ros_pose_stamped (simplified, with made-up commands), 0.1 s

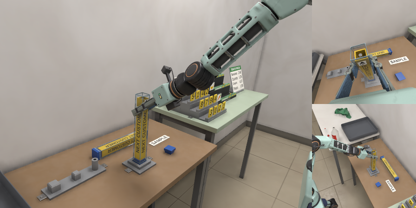R 642 106 238, 79 -6 -61, -7 -100 0, 37. Base. Camera 153 727 535, 53 -78 -32, -81 -58 7
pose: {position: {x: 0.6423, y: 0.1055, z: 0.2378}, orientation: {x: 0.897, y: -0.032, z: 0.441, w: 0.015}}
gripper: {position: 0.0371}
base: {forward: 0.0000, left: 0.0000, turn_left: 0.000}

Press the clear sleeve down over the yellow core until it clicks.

pose: {position: {x: 0.6409, y: 0.1053, z: 0.2248}, orientation: {x: 0.904, y: -0.028, z: 0.427, w: 0.014}}
gripper: {position: 0.0284}
base: {forward: 0.0001, left: 0.0001, turn_left: 0.000}
